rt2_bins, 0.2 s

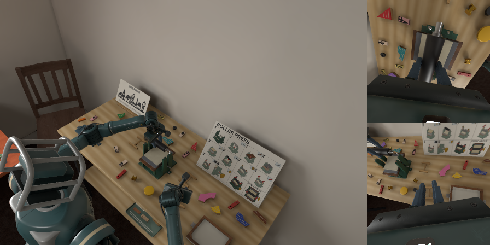R 452 -274 271, 65 25 -71, 36 -93 -1, 18. L 618 49 185, 17 -1 -99, -99 0 -17, 35. Base. Camera -66 -662 1298, 57 44 -69, 65 -76 5

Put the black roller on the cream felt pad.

0 128 128 128 128 128 128 214 128 127 121 128 128 128 255 128 128 128
